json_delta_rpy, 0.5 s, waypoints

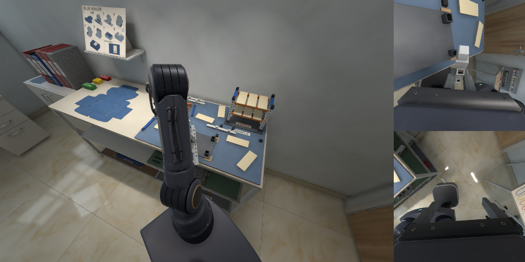R 390 -296 396, 0 0 -100, 0 -100 0, 110. L 263 423 150, 35 -62 -70, 16 -70 70, 17. Base. Head 53 49. Camera 19 63 726, 40 53 -75, 80 -61 0

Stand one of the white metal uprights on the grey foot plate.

{"right": {"rotation": {"roll": 0.0, "pitch": -0.1, "yaw": 0.0}}, "left": {"position": {"x": 19.8, "y": -16.4, "z": 28.3}, "rotation": {"roll": 19.8, "pitch": -19.6, "yaw": -31.7}, "grip": 0.00}, "base": {"forward": -0.1, "left": 0.1, "turn_left": 0.0}, "head": {"pan": -0.2, "tilt": 0.0}}
